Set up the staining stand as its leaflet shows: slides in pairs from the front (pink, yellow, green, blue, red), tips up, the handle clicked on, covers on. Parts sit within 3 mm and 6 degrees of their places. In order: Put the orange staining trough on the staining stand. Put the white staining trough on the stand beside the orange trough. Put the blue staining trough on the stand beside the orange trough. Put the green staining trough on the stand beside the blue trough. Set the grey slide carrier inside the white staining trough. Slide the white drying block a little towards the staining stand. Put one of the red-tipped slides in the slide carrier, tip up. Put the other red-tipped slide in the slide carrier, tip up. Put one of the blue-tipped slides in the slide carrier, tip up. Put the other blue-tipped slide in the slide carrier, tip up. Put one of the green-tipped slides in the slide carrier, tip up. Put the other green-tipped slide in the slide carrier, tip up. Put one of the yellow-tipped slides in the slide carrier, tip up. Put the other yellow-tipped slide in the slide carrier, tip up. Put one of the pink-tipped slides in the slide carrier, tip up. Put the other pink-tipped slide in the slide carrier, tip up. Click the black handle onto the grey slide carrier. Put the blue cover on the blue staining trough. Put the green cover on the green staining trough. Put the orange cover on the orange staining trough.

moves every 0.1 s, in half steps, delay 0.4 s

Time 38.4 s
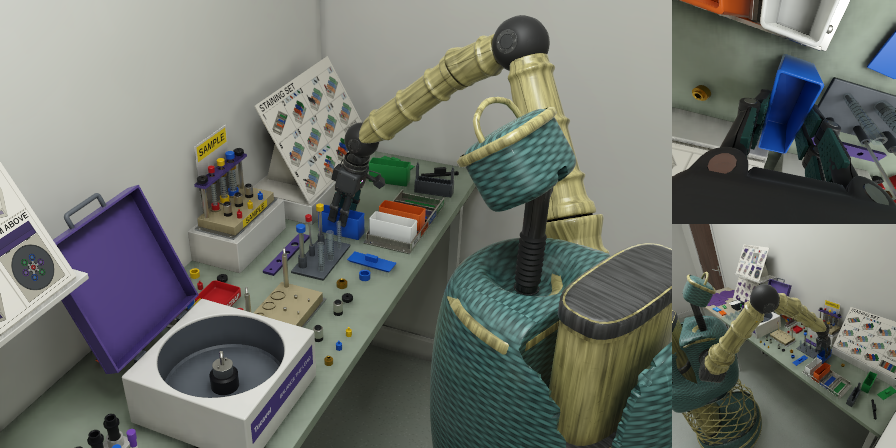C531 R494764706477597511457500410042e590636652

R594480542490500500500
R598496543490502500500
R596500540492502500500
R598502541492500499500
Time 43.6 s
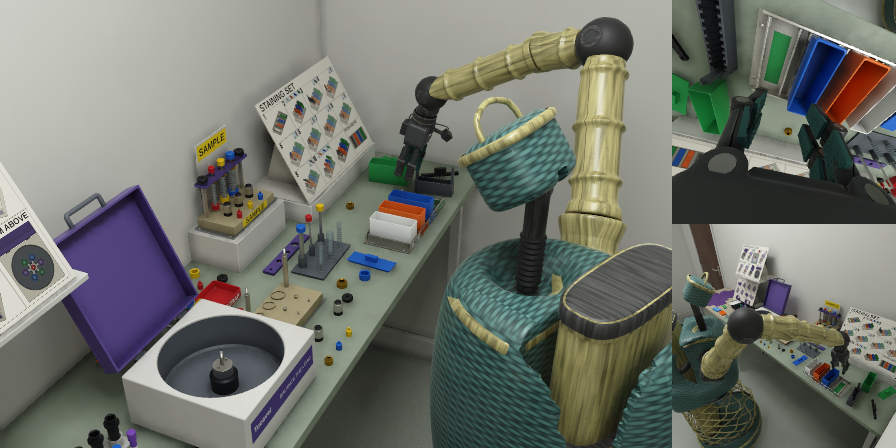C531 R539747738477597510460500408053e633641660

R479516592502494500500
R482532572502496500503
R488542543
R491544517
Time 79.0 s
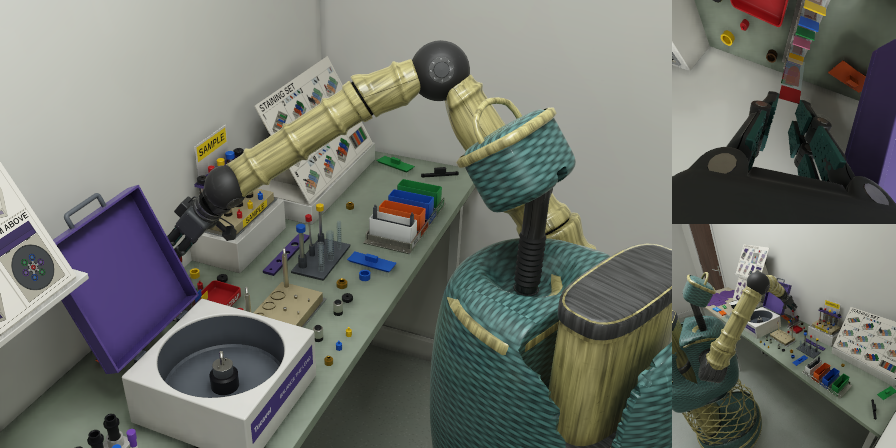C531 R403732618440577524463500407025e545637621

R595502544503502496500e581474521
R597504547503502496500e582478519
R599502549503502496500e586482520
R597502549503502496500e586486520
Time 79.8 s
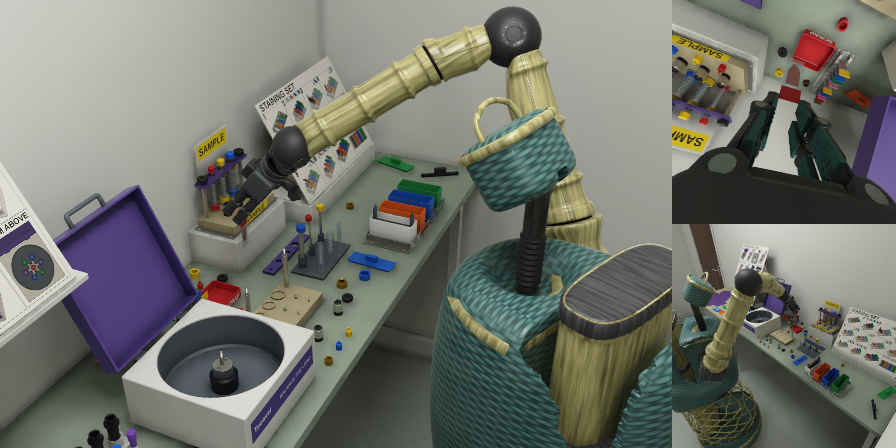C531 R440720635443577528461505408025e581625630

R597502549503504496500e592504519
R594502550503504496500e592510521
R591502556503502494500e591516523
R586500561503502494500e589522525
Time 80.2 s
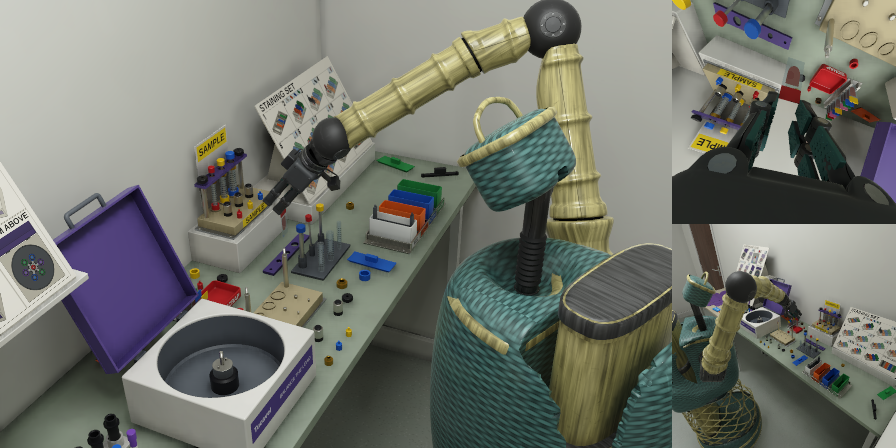C531 R462720646444577530461508408025e601623635

R580500570505502497500e586526528
R575502577505502497500e580530529
R568502582503504496500e572534530
R561502587503504496500e565538531
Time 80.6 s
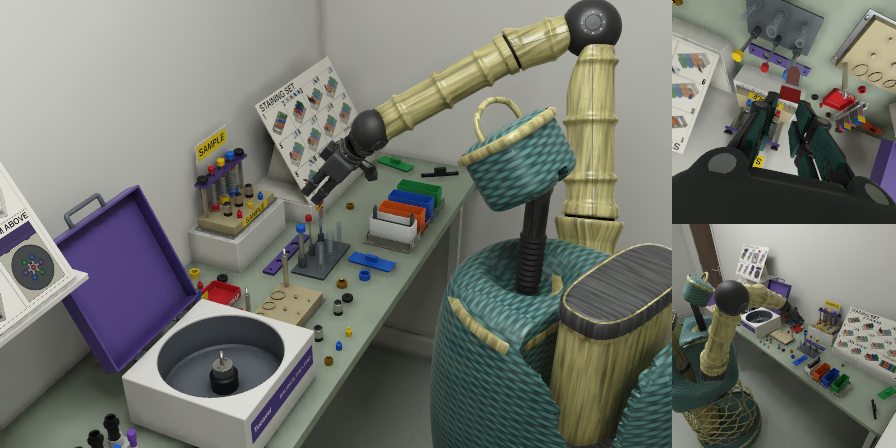C531 R483720657447578533459511409025e622625639

R556500592505502497500e560540529
R550502589505502497500e553542532
R543516575e548556548
R534532559502502498500e541572563
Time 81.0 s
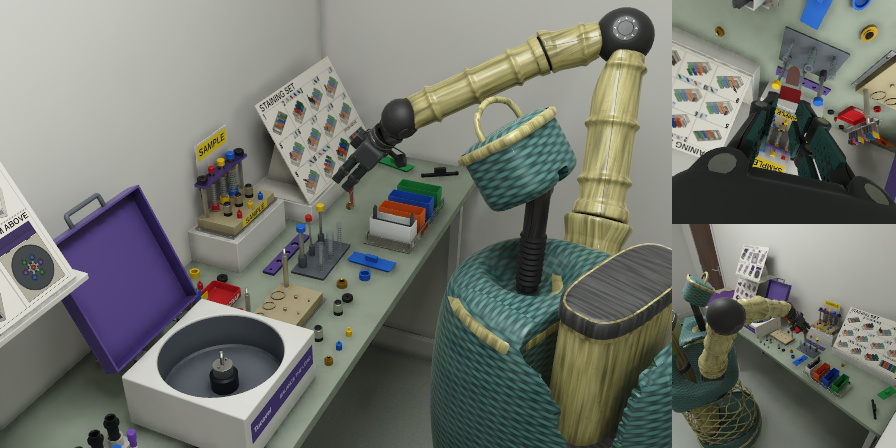C531 R500720673448578535458513410025e641632646

R521546539502502498500e530578567
R509554518e517572562
R501556504e502548543
R500556500e494524523
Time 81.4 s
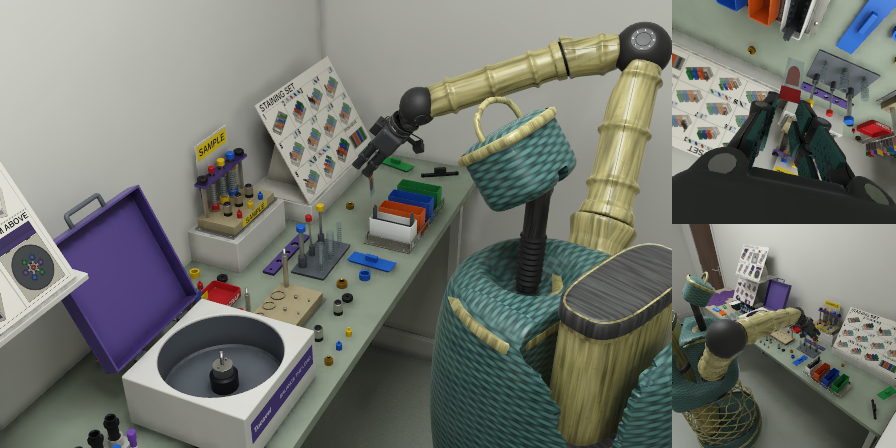C531 R510721690450578537458516411025e654643655

R500552498e489512514
R500546498e488508512
R500528498e493504507
R498508498e495502503
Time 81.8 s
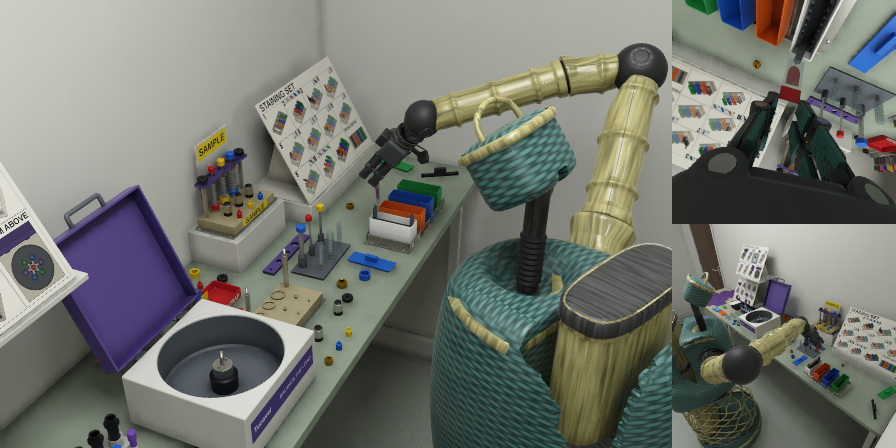C531 R514733697451578539457517411025e658658667

hold
hold
hold
R500504500
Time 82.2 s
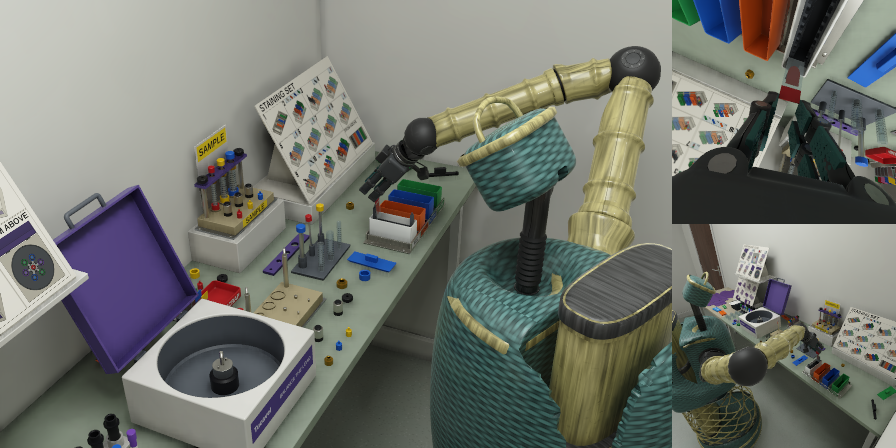C531 R514743697451578539457517411025e656660670

R500508498
R500510498500502502500
R500508500
R500504498
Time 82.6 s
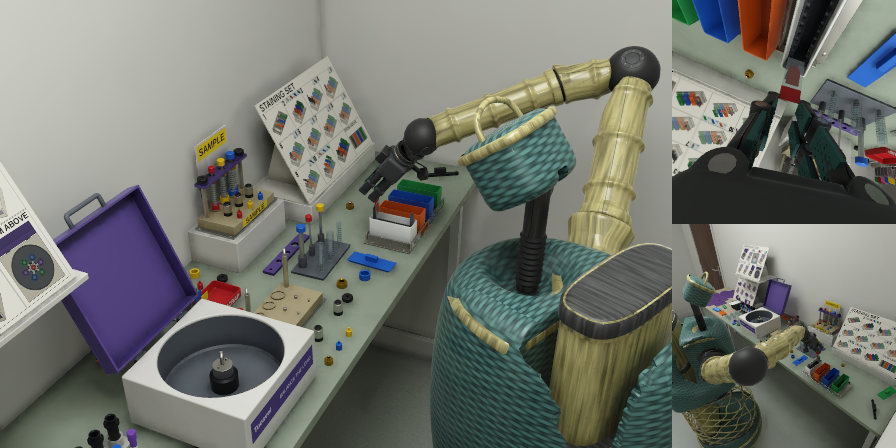C531 R514743697451578539457517411025e656660670

R500502498
R500504498
R500506500
R500506502496500501500
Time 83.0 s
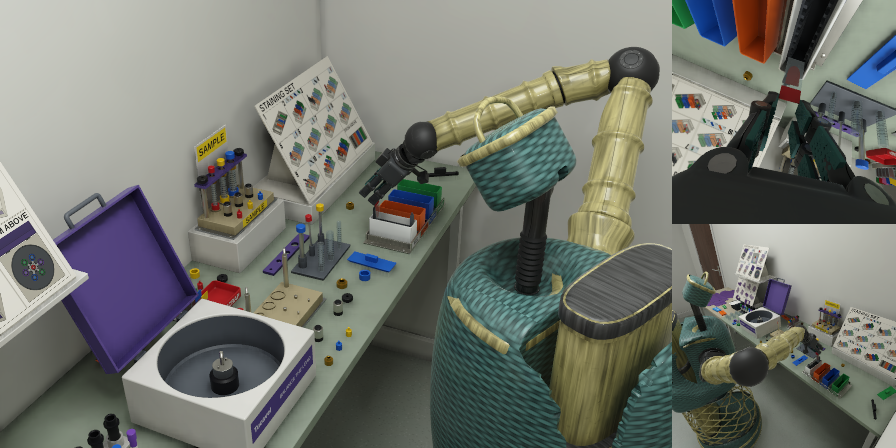C531 R514745697451578539456517412025e656660671

R501504504493500503500
R505504507491500502500
R505506507491500504500
R503506507493500505500
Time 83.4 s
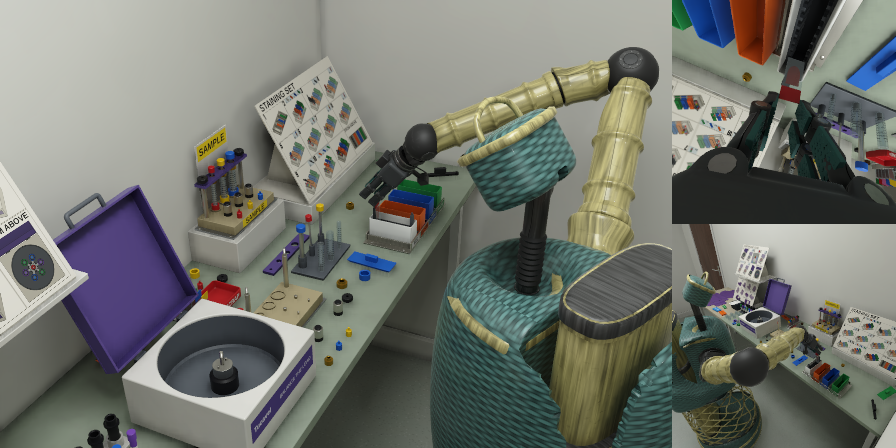C531 R514746697451578539456516412025e656660671

R503508507493500505500
R503508507493500503500
R503508507493500503500
R501508504493500503500
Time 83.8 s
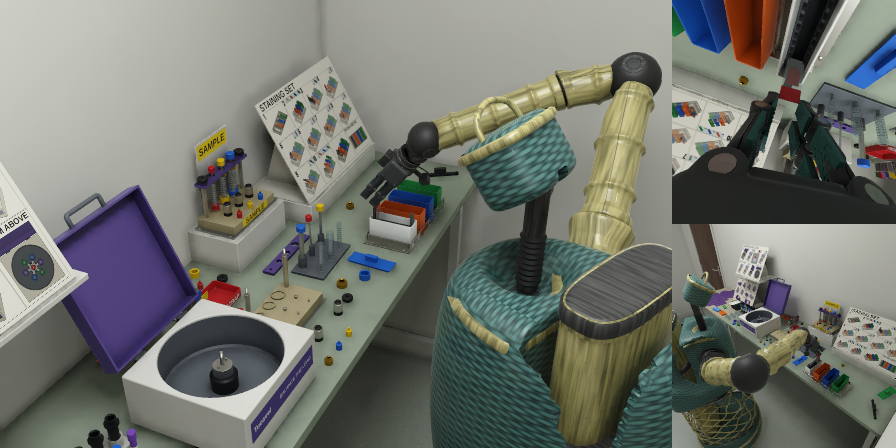C531 R515747699448579534456509411025e658664672

R502510502495500503500
R502510502496500501500
R502510502496500501500
R500510500
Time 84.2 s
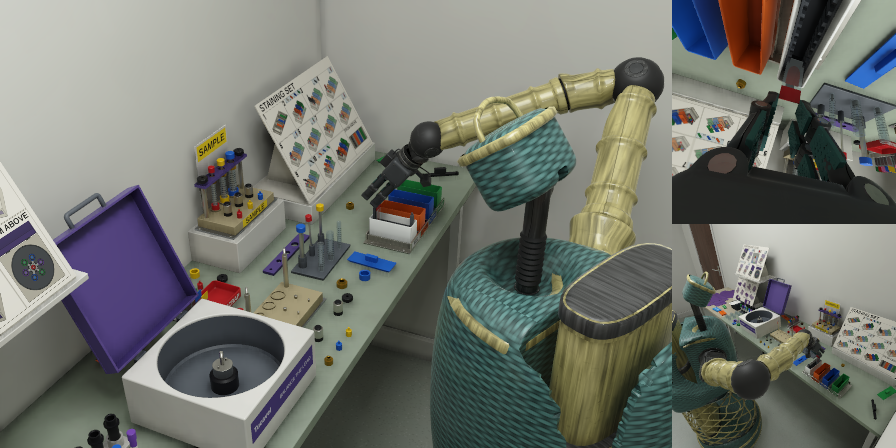C531 R516749700446579529456503410025e661668674

R500510500
R500510498
R500508498500500500510e501510504
R498504498500500500508
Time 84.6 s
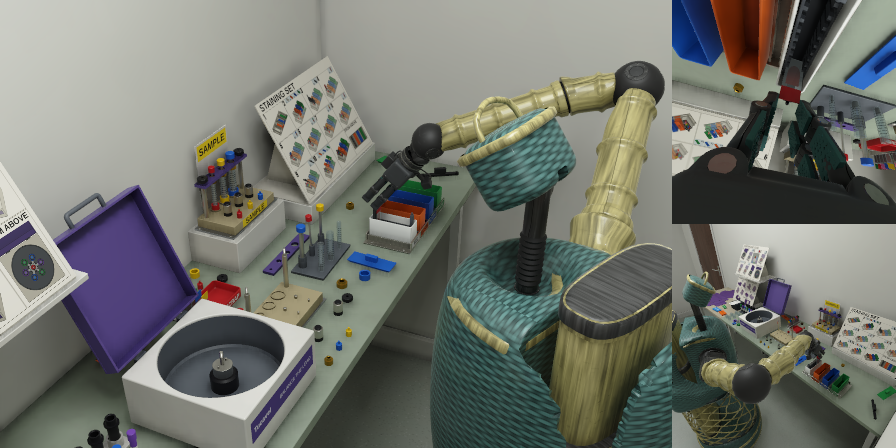C531 R516752701445579527456500410025e662670675

hold
hold
R500500500
hold
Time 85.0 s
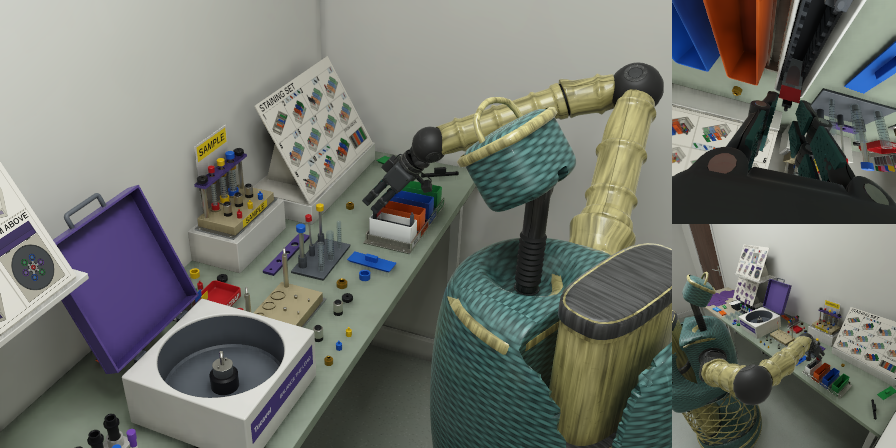C531 R517754701445579527456500410033e662671676

hold
hold
R493468495
R482436488
